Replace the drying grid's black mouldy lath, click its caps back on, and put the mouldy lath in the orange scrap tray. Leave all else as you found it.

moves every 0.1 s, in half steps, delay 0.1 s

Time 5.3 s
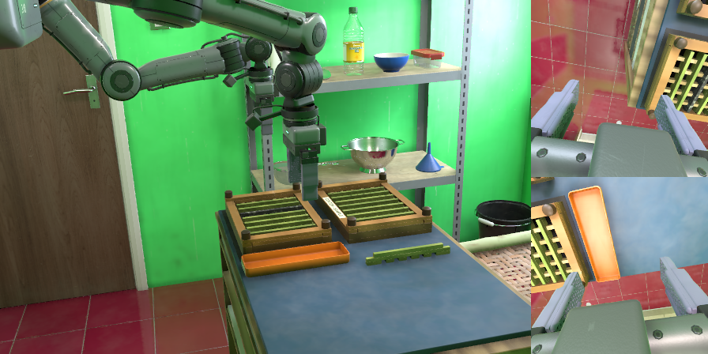C519 R512600516500600500520500402094e465503467 L494599636500600500520500402094e407557615

hold
R500494500 L500494500
R500482500e500482500 L500480500e500482500
R500468500e499466502 L500468500e500466500
R502466501e499464502 L502466501e499462502
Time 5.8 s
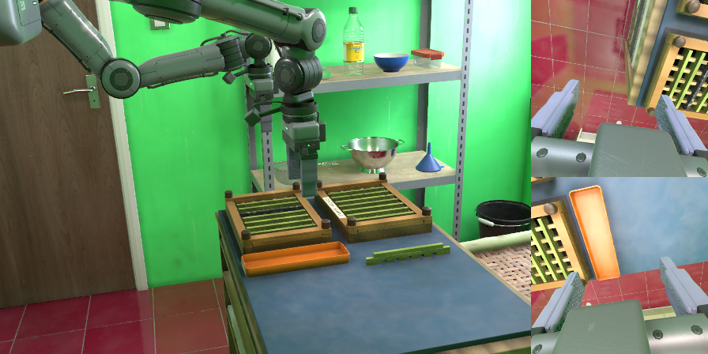C519 R512597516500600500519500402094e465502467 L494596636500600500520500402094e407556615

R500478500e499476502 L500478500e499474502
hold
hold
hold
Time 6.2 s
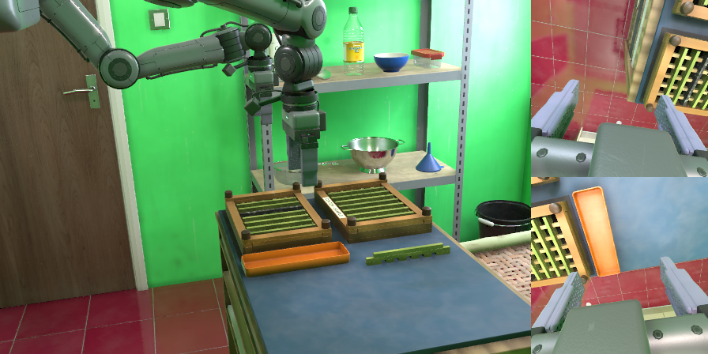C519 R512593516500600500520500402094e465496467 L494593636500600500520500402094e407550615

hold
hold
L500500500 B500501499
B502503495
B504507489
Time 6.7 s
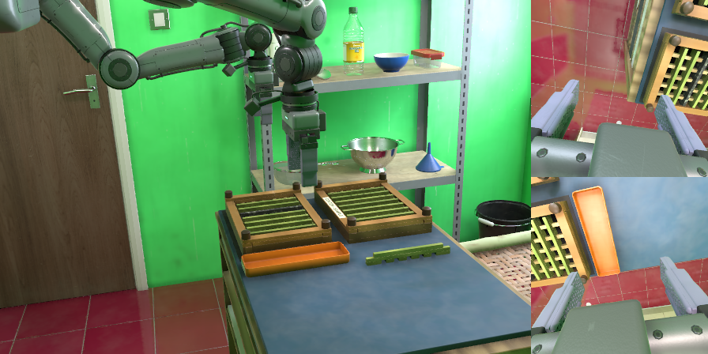C519 R512593516500600500519500402094e465496467 L494593636500600500519500402094e407550616

B507511482
B509515475
B511519468
B514523462
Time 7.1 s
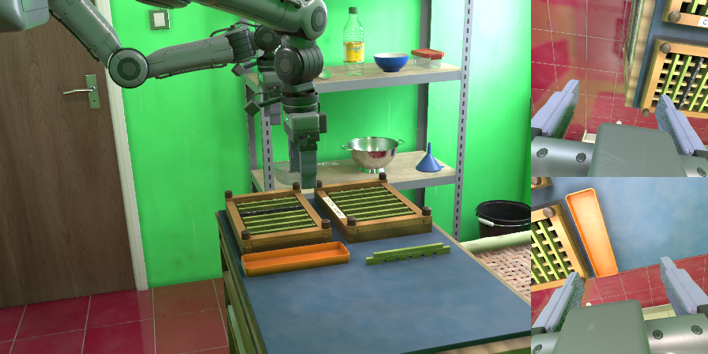C519 R512593513500600500513500401094e463496467 L502593633500600500513500401094e412550618

B517527456
B519530450
B520533445
B522536440
